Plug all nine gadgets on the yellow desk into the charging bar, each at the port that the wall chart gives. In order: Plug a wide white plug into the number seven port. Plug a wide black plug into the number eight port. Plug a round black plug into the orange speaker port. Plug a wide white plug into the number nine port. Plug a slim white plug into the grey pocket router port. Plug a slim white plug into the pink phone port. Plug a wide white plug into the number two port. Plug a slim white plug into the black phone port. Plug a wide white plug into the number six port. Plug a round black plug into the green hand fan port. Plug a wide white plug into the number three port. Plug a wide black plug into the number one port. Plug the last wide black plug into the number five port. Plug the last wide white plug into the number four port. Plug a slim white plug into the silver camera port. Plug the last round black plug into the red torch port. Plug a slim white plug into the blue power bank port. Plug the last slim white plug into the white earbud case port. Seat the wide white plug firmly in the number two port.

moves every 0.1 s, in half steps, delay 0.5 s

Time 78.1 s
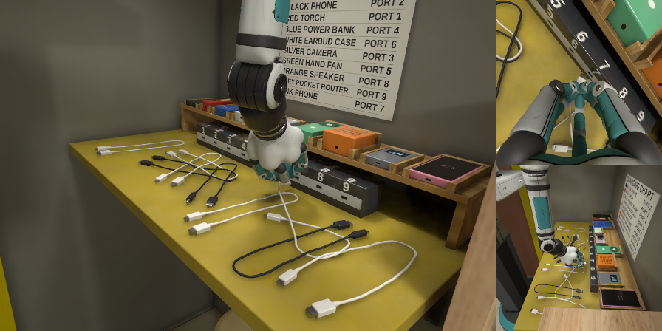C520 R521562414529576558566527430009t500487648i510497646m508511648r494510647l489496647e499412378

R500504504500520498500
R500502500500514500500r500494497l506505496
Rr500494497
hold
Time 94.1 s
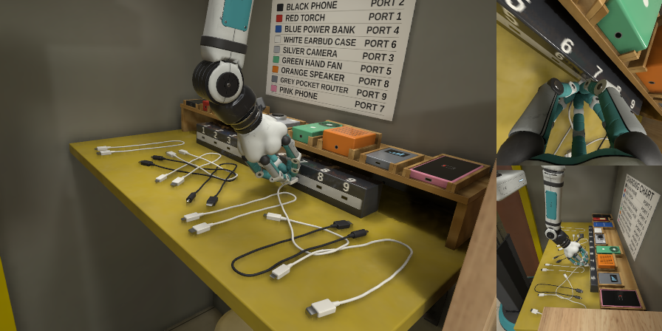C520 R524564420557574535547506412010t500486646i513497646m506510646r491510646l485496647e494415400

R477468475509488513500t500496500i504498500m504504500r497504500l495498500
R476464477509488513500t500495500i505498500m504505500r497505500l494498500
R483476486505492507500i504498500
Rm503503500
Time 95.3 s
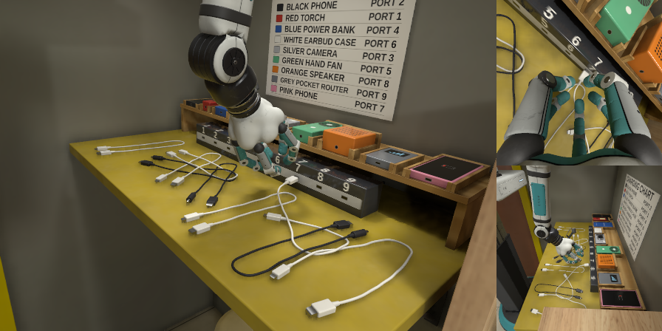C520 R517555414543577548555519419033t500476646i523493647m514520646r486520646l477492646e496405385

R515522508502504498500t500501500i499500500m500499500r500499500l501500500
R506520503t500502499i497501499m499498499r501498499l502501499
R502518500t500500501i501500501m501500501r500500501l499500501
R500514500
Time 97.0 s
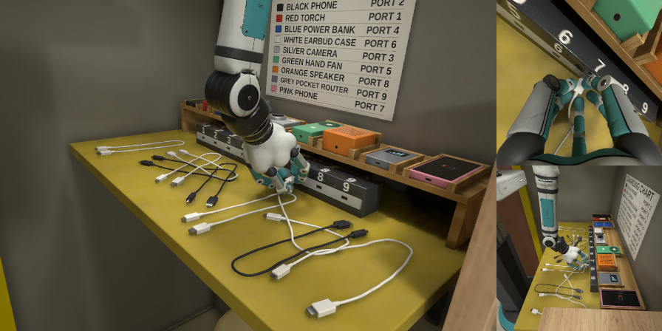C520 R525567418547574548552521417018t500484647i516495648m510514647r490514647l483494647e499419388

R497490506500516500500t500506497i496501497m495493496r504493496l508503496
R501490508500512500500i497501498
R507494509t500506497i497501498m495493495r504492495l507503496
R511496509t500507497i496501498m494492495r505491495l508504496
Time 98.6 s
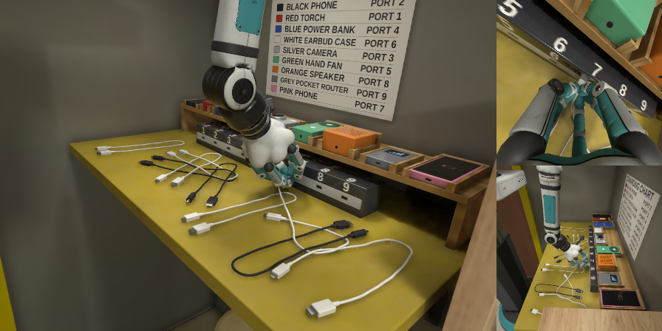C520 R525565420550575543544521413009t500489646i507499643m506511646r493511647l488494647e497417394

R489492491500500500500t500494501i510496503m504503501r494504501l494501500
R485490488t500498501i505498502m502502501r496502501l496501500
R482482484498500502500t500495500i506498500m503504500r496504500l495499500
R478474479498500504500t500499500i501500500m501501500r500501500l499500500
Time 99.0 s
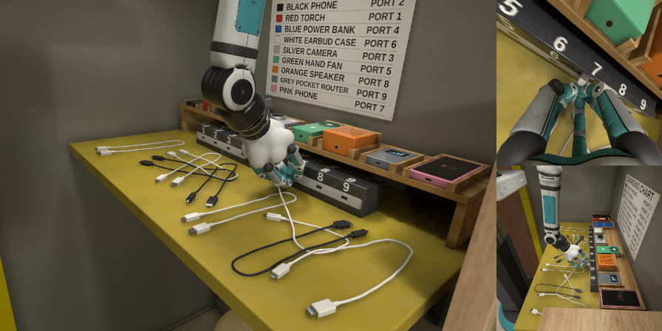C520 R525565420550575544544521413008t500489645i506499643m506511646r494511646l488494647e497417393

R474468477t500496500i504499500m502503500r499503500l497499500
R474464477498498502500t500494500i506498500m504505500r497505500l495498500
R484476484498494502500r497504500
R495492489500486500500
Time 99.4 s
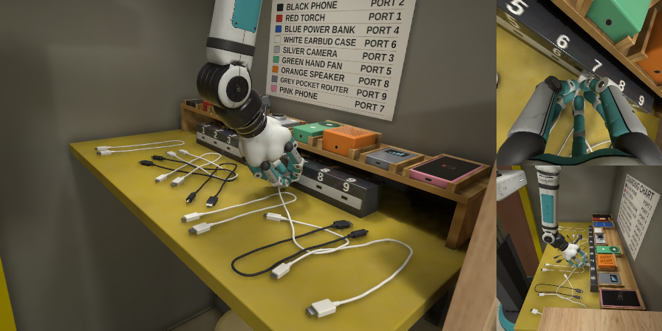C520 R523563418550575543544521413019t500483647i516495647m510514647r489514647l483495647e497414392

R501500488500476500500t500499500
R504500482500468500500
R504500478500464500500
R502500478502462500500
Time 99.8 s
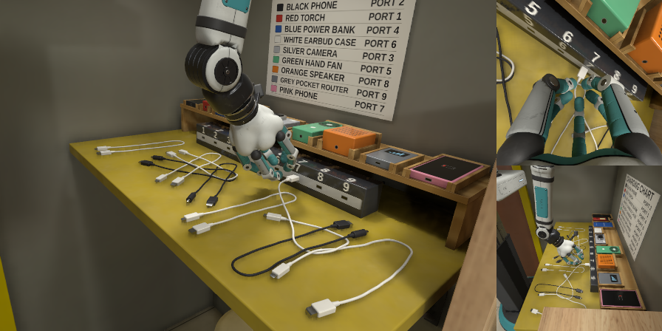C520 R518556413548577543545520413028t500477647i520493646m513517647r487518647l479494646e496407388

R502498480502462500500
R504498482500462500500
R504500482500462500500
R502500482500462502500
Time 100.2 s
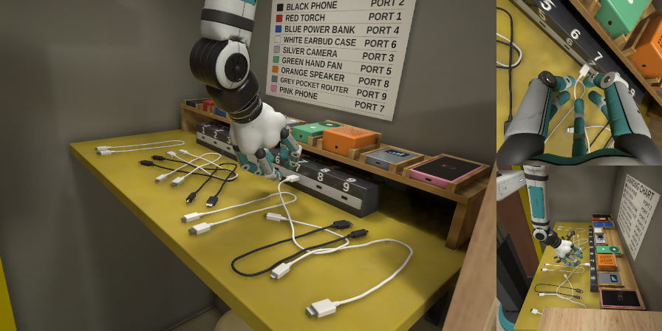C520 R518557410539577551561520423033t500475647i523492646m515520647r486519647l477493647e498407377

R502498482500462502500
R502498482500462500500
R500500482500462500500
R502498484500462500500
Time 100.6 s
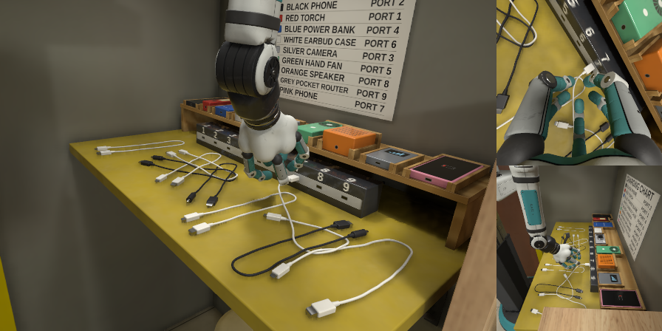C520 R518557407523576561581520444033t500475647i523492646m515520647r486519647l477493647e499407367

R502498482500462500500
R502498482500462500500
R502498484500462500500
R502500484500462500500
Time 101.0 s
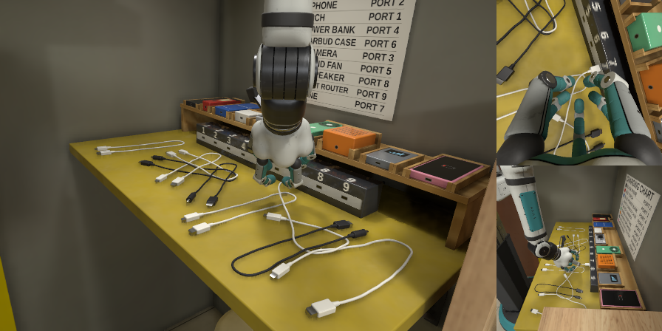C520 R519557403505576564593520469033t500475647i523492646m515520647r486519647l477493647e499409362

R502500484500462500500
R502498484500462500500
R502498486500462500500
R502498486500462500500
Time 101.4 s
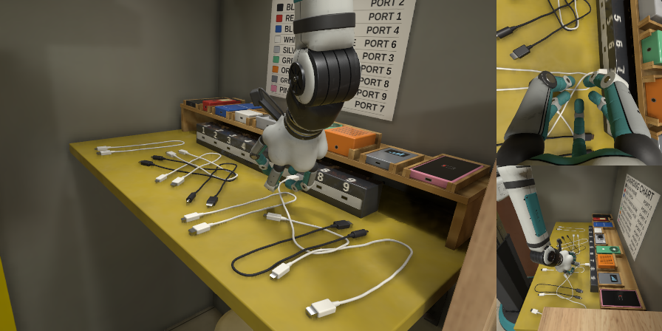C520 R519557399486576563598520497033t500475647i523492646m515520647r486519647l477493647e500411361

R502502486500464500500
R502506486500464500500
R502512484500462500500
R502516484498462500500
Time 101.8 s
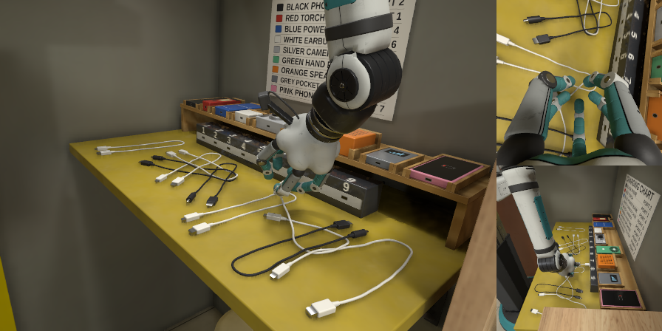C520 R520557395468576557595520526033t500475647i523492646m515520647r486519647l477493647e501415362

R502518486498464500500
R499516488500466500500
R499512490500472500500
R499508494500482498500
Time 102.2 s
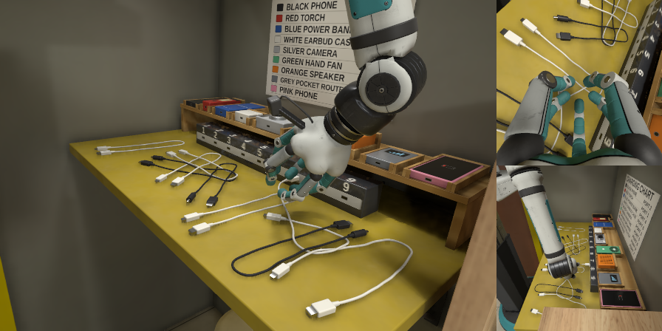C520 R520558391454576546583520552033t500475647i523492646m515520647r486519647l477493647e502421364

R498504496500492498500
hold
R498498500
R498498500500500500500
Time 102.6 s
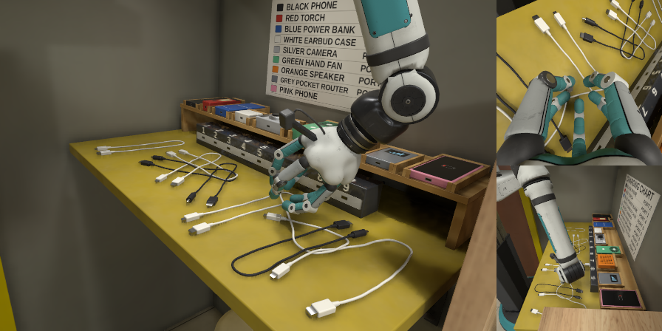C520 R521562388443576531567520572033t500475647i523492646m515520647r486519647l477493647e502428368

hold
R496498502t500499500i501500500m501501500r499501500l499499500
R492500503t500496500i504499500m502503500r497504500l496498500
R487504507
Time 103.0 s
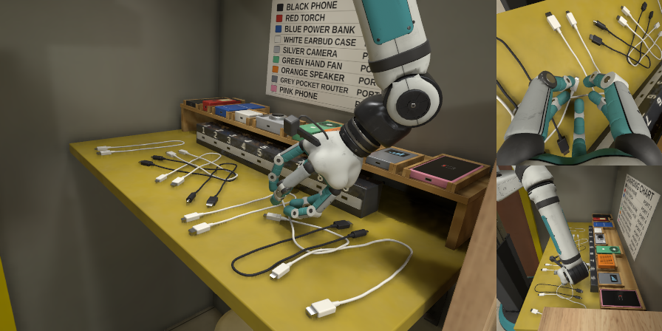C520 R521563387442576528562520576033t500475647i523492646m515520647r486519647l477493647e502429368

R481510510498502500500l497499500
R477514511
R481516508500502500500
R487516505
R494512501
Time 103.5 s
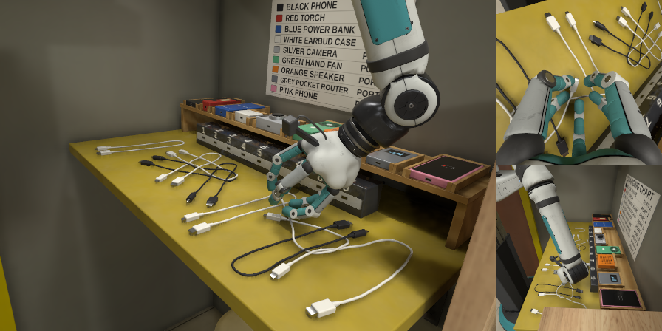C520 R519564388442576528562520576039t500472647i526492646m516522647r484522647l474491646e502429369

R498508500
R502504498
R506500497
R511500495
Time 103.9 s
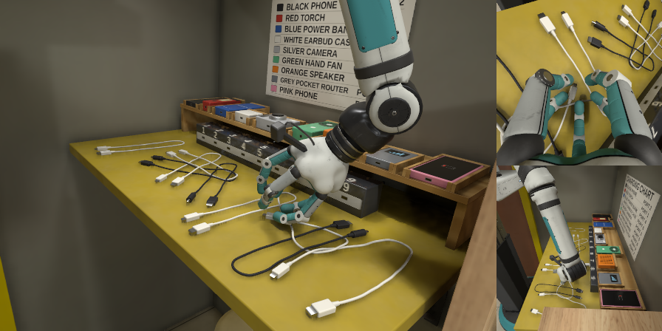C520 R516567390442576529563520575041t500471647i527491646m517523647r483523647l473491647e502431370

R511500495t500503500i499500500m498498500r499500501l501501500
R508502497t500502500m499499500
R506504497t500505498i494502498m496495498r501496499l505502498
R509510495t500507497i490503496m494492496r503493497l509503497
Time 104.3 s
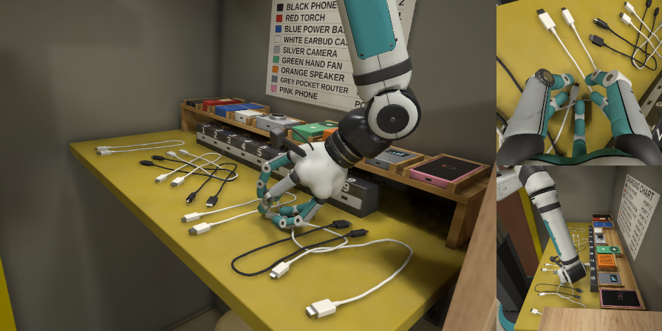C520 R517569389442576529563520575040t500471647i527491646m517523647r485522646l473491646e502432369

R513516491m494492496r502493497l508504497
R507514493
R502508496t500502499i497501499r498496500
R498506498t500502500i498501500m499498500l498503501
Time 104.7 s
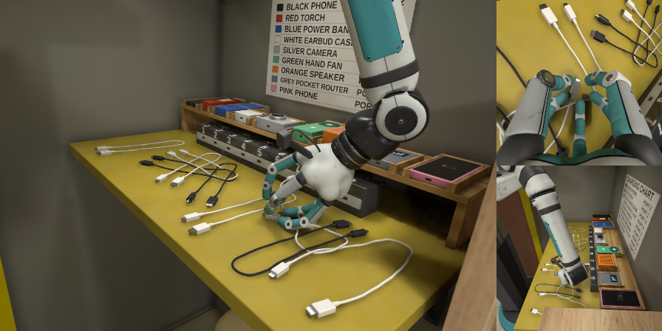C520 R519569389442576528563520575035t500474647i526492646m515521647r488521645l476491646e502434369

R498506500m499498500
R498506500l497503501
R498506498i500500501m499500500r494499502l496503502
Rt500502500i499500500m498499500r495497502l498504502
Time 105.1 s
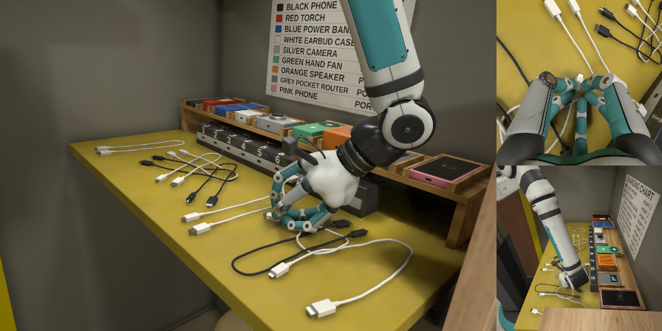C520 R521571388442576528563520575019t500480644i517494643m510514643r495515642l487492642e502438368

Ri498501499m498499499r495497501l498504501
Ri497501499m497498499r496497501l498505501
Rt500502499m497498498r496496500l499505500
Rt500502499m497498499r496496501
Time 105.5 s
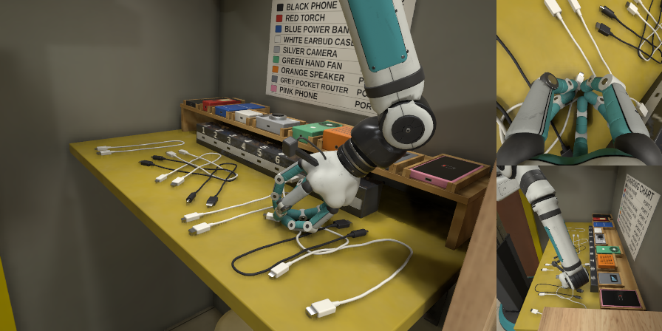C520 R521572388442577528563520575017t500482644i516495643m510512643r496514641l488491641e502438368

Ri499500500m497498499
Ri499500500
Rt500502500
Ri499501500l498503501
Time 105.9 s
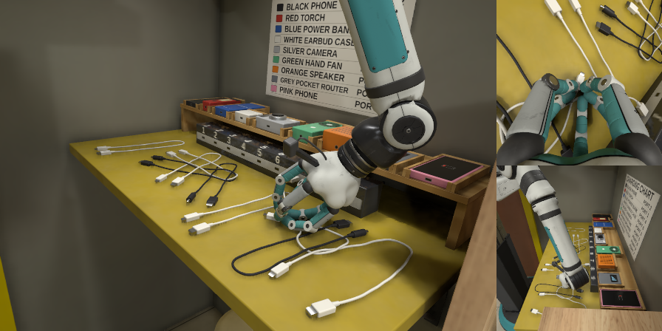C520 R522572388442577528563520575015t500483644i514496642m510511643r497514642l489492642e502438368

Ri499501500
Rt500502499i498501499m496498498r496496500l499503501
Rr497496500
hold
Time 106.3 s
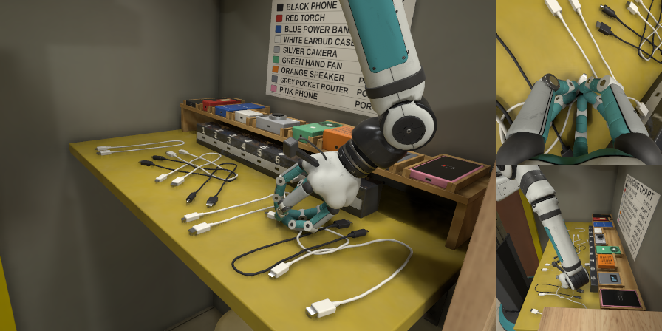C520 R522572388442577528564520575013t500484644i513496643m510510644r497513642l490493641e502438368

Ri499501500
Rl499503500
hold
hold
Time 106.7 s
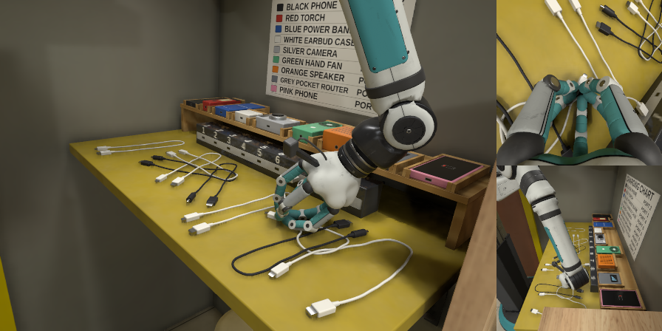C520 R522572388442577528564520575012t500485644i512496642m509510644r497512642l490493642e502438368

hold
hold
hold
hold
hold
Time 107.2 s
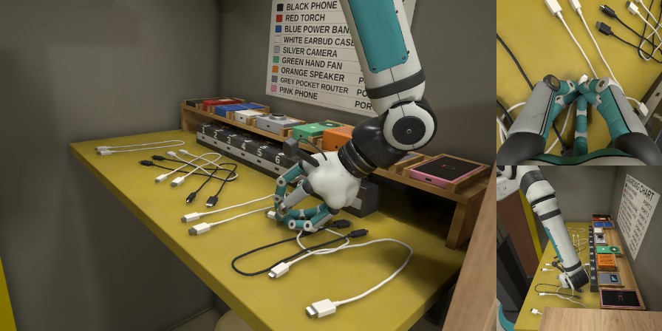C520 R522572388442577528564520575012t500485644i512496643m509510644r497512642l490494642e502438368

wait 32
R494500499
R494496499
R496490500m496498499
R498482498
R498474498l501501500
R496472500t500501500
R496480500r501498499
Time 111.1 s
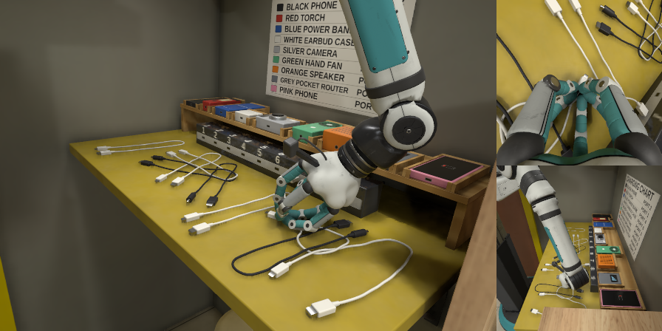C520 R521572388442577528563520575011t500485644i511496643m509510643r496512642l489495642e502438368

Rt500497503i504499504m502503503r497503504l495499504
R498498500t500500503i503499504m500501503r498501504l497499504
Rt500501502i501500503r499500503l499500503
Rt500504501i497501501m498497501r502497501l502501501
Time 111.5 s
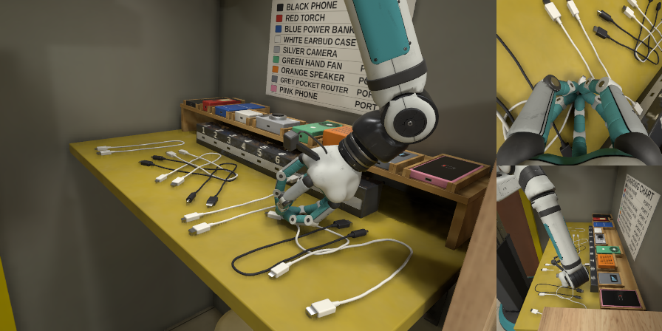C520 R521568388442576529563520575010t500486644i511496643m507509644r493510643l489496642e503433368

Rt500504500i496502500r503497500l504501500
Rt500503499i496501498m497496498r503496498l504501498
Rt500502500i498501500m499499500r502498500l501500500
R493498495500502498500i498501500l502501500
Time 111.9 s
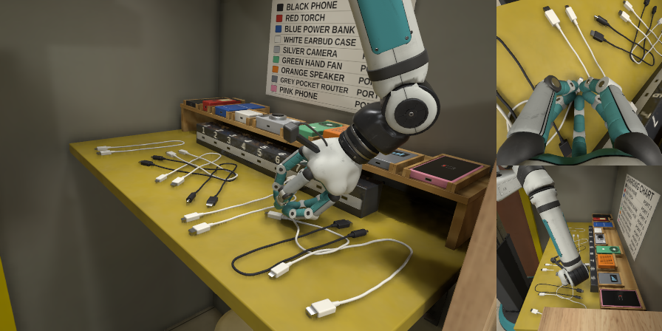C520 R521566388442576529563520575014t500485646i514495646m508511646r491512647l486495646e503432368

R485498490t500501500r501499500
R476496481500502500500m499499499r501499499
R472494477500502500500
R476496481
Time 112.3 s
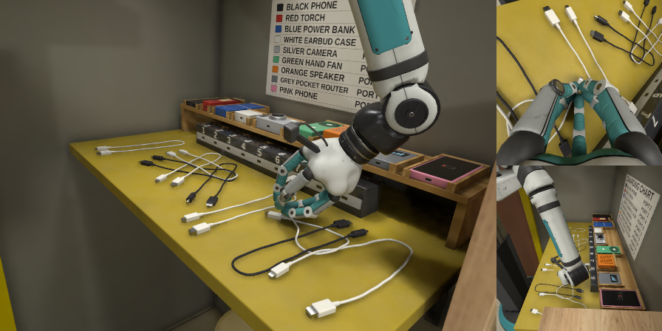C520 R521566388442576528563520575007t500488647i512496646m507509647r493509647l488496646e503432368

R483496486
R489498493
hold
R498498502500500500500
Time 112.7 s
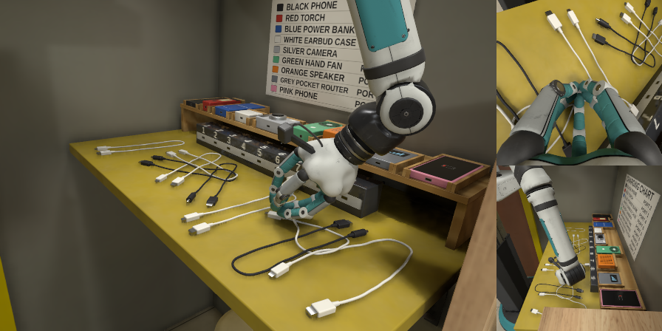C520 R518566385443577529565520574008t500488647i512496648m507510647r493510648l488496647e502429366

R498498500
R498498500t500499499i500500499m500500499r500500499l500500499
R500496504t500498499i501499499m501501499r499501499l499499499
R503492508t500500499i500500499r500500499l500500499
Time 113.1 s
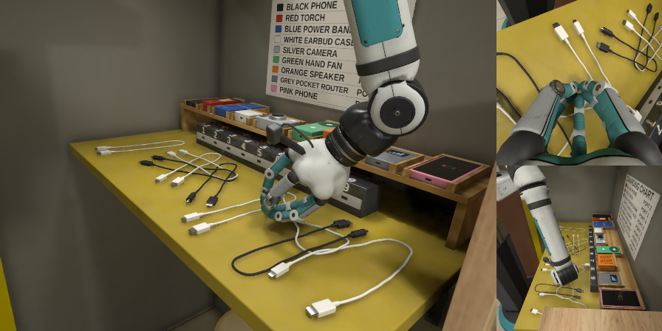C520 R515566382443577530565520573008t500488647i512496648m507510647r493510648l488496647e502427364

R509488511t500497500i503499500m502503500r498503500l497499500
R513486514t500498500i502500500m501502500r499501500l498500500
R511488513t500495500i505498500m503504500r497504500l495499500
R505492509t500493500i507498500m504506500r496506500l493498500
R502494504t500491500i509497500m506507500r495508500l491497500
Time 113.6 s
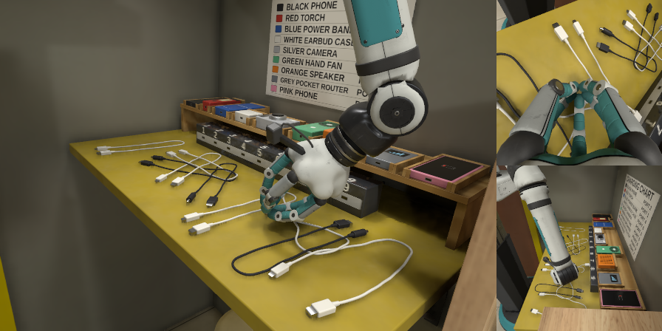C520 R515565383443577530565520573010t500487646i512496647m507510646r492510647l488496647e502427365

Rr496506500
hold
hold
hold
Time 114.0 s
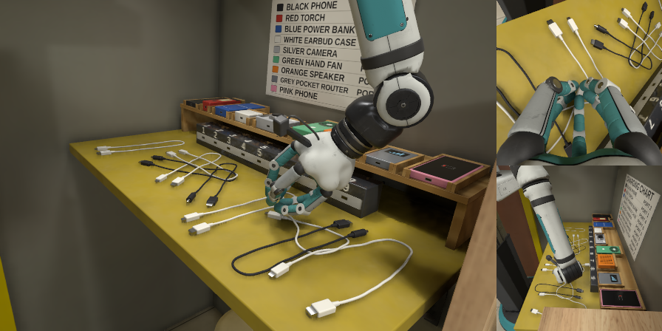C520 R518563386443577530565520573017t500483646i515495647m509513646r491513647l485495646e502426367

hold
hold
hold
R496498502
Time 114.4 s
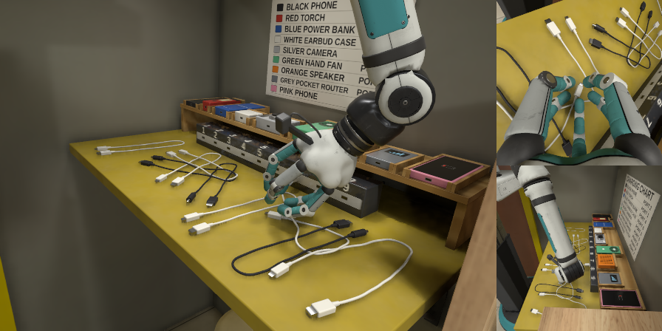C520 R518562386443577530565520573033t500476646i523492647m515519646r486520647l477493646e502426367

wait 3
R496500504t500496500i503499500m502503500r497503500l497499500
R493502509t500498500i502499500m501502500r498502500l498499500
R488502517500498500500t500496500i504499500m502504500r497504500l496498500
R485504522500496500500t500499500i502499500m501502500r499502500l498499500
R488510519500496500500t500496500i504499500m502503500r498503500l496499500
R490514513
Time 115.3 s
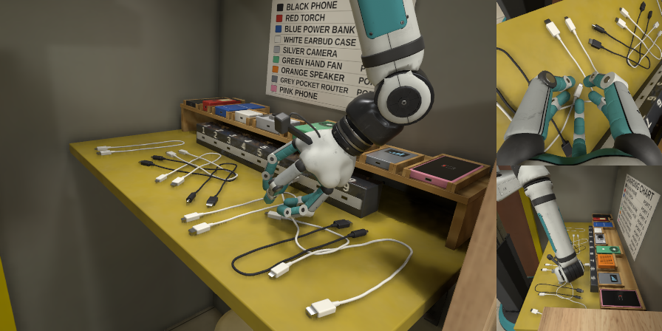C520 R518562386443577530565520573033t500476646i523492647m515519646r486520647l477493646e502426367

R493516507
R496516502
R498512500
R498510498t500501500i498501500m499499500r501499500l501500500
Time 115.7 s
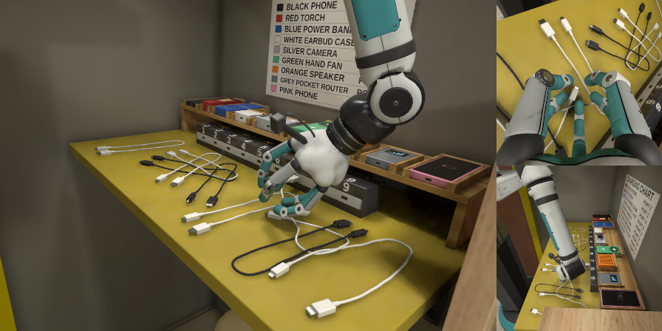C520 R516564390442576529564520575041t500472646i527491647m517523646r483523646l473491646e502427370

R500508498t500505500i495502500m497497500r503496500l505501500
R502506498r502496500
R502506496t500505500i495501499m498496500r501496500l503502500
R502506496t500505500i494501499m498496500r501496500l503502500
